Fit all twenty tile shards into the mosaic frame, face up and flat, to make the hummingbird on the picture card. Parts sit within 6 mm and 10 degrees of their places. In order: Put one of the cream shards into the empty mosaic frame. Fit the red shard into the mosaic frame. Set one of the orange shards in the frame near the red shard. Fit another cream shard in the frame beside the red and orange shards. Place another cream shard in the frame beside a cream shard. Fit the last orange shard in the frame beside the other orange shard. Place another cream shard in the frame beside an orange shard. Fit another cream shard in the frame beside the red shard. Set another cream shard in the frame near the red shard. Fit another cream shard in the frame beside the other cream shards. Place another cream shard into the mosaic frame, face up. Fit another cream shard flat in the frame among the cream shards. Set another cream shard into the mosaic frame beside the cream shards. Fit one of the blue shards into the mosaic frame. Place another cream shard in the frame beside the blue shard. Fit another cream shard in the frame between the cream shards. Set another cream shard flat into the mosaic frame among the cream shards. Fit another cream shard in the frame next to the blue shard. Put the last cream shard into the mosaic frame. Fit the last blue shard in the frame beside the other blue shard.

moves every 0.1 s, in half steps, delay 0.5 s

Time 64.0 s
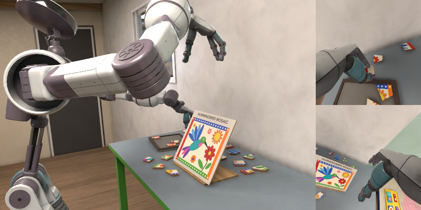C510 R544502512500600500597500524119t521486652i530630654m506630655e489507411 L541614670508599491419501442013t521466654i523421655m509445579e404546694

L410512555497518500500
L426520545497514500500
L450528528497510500500
L473528517
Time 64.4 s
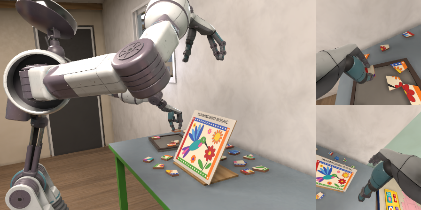C510 R543502512500600500597500524119t521486652i530630654m506630655e488507411 L521614682507599489412501453013t521466654i523421655m509445579e385539701

L491524508498502501500
L498516504
L500508500
hold
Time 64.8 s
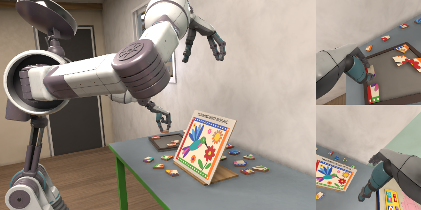C510 R543502511500600500597500524119t521486652i530630654m506630655e489507411 L502618693506599487407501464013t521466654i523421655m509445579e366531704

hold
hold
hold
L503506503
